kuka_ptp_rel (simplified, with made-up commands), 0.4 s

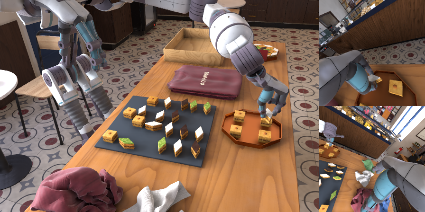R joints 25 109 11 127 -93 60 -134, 573 -390 406, 0 0 -100, 100 0 0, 119, tips 21 -14 152, 30 130 154, 6 130 155. L joints 103 18 -92 63 47 -88 103, 931 119 79, -1 0 -100, -60 -80 0, 12, tips 22 -34 153, 24 -79 155, 8 -55 80. Torso joints 478. Base. Camera 1122 -764 652, -53 65 -54, 79 61 -5

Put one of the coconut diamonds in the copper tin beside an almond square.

R: PTP_REL {A1 -0.02, A2 0.04, A3 0.03, A4 0.06, A5 -0.02, A6 0.00, A7 0.08}
L: PTP_REL {A1 -0.54, A2 -3.08, A3 1.18, A4 -9.20, A5 0.29, A6 0.12, A7 -0.27}
L: GRIP(0.0)
